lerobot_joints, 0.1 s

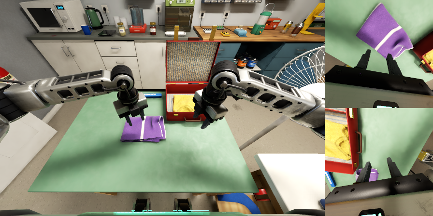R joints 63 45 -67 121 -105 100 139, 370 -153 163, 2 3 -100, -93 -37 -3, 46. L joints 74 37 -84 111 -102 91 103, 392 114 137, -2 -1 -100, 50 -86 0, 46. Torso joints 456. Base. Head 0 49. Camera 118 0 527, 66 0 -75, 0 -100 0
{"right_j1.pos": 62.9, "right_j2.pos": 44.8, "right_j3.pos": -66.7, "right_j4.pos": 120.8, "right_j5.pos": -105.3, "right_j6.pos": 100.4, "right_j7.pos": 138.6, "right_grip.pos": 42, "left_j1.pos": 74.2, "left_j2.pos": 37.0, "left_j3.pos": -83.8, "left_j4.pos": 110.5, "left_j5.pos": -101.9, "left_j6.pos": 90.8, "left_j7.pos": 102.9, "left_grip.pos": 42, "t1.pos": 456.4, "forward.pos": 0.0, "left.pos": 0.0, "turn_left.pos": 0.0, "pan.pos": -0.1, "tilt.pos": 48.6}

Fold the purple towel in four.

{"right_j1.pos": 62.2, "right_j2.pos": 41.7, "right_j3.pos": -67.6, "right_j4.pos": 120.6, "right_j5.pos": -107.0, "right_j6.pos": 100.0, "right_j7.pos": 142.0, "right_grip.pos": 42, "left_j1.pos": 73.2, "left_j2.pos": 41.9, "left_j3.pos": -82.8, "left_j4.pos": 113.3, "left_j5.pos": -101.5, "left_j6.pos": 90.6, "left_j7.pos": 108.7, "left_grip.pos": 42, "t1.pos": 456.3, "forward.pos": -0.2, "left.pos": 0.0, "turn_left.pos": 0.0, "pan.pos": 0.0, "tilt.pos": 48.6}
